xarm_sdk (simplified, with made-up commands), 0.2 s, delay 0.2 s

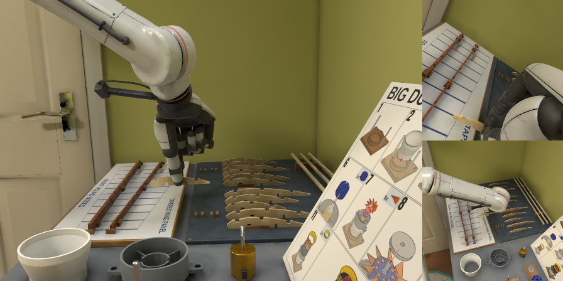R 581 142 66, 3 11 -99, 27 95 11, 0, tips 21 56 177, 23 77 178, 9 63 90, -14 59 80, -31 59 73. Base. Camera 535 -631 288, 15 97 -19, 99 -16 -3
arm.set_servo_cartesian([581.4, 141.8, 65.9, 173.5, 0.1, 164.0])
arm.set_gripper_position(0)
arm.move_thumb(21.1, 55.9, 176.7)
arm.move_index(23.2, 76.5, 178.0)
arm.move_middle(9.4, 62.8, 90.1)
arm.move_ring(-14.4, 59.4, 80.3)
arm.move_little(-31.0, 59.1, 72.9)
base.move(0.0, 0.0, 0.0)

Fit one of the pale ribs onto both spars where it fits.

arm.set_servo_cartesian([493.3, 120.1, 64.2, 174.0, -0.8, 164.3])
arm.set_gripper_position(1)
arm.move_thumb(22.0, 63.6, 174.5)
arm.move_index(24.0, 70.0, 175.9)
arm.move_middle(9.3, 64.1, 88.8)
arm.move_ring(-14.8, 60.0, 80.3)
arm.move_little(-30.2, 58.7, 73.2)
